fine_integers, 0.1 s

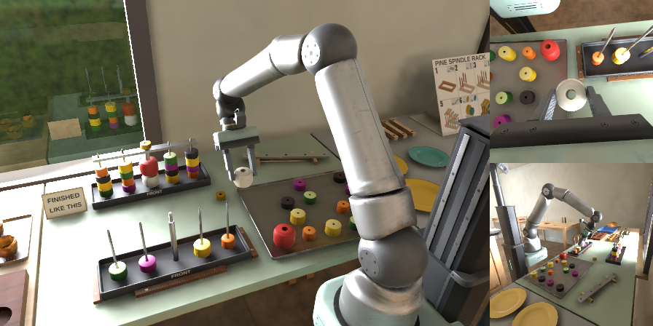R 159 -431 148, 0 50 -87, 100 0 0, 52. Base. Camera 467 358 718, -31 -79 -53, -93 36 1
15916,-43054,14785,-19269,-19276,-5103,5157,0,0,0

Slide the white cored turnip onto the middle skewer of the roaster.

20561,-40783,16583,-19246,-19249,-5163,4928,-2,4,0
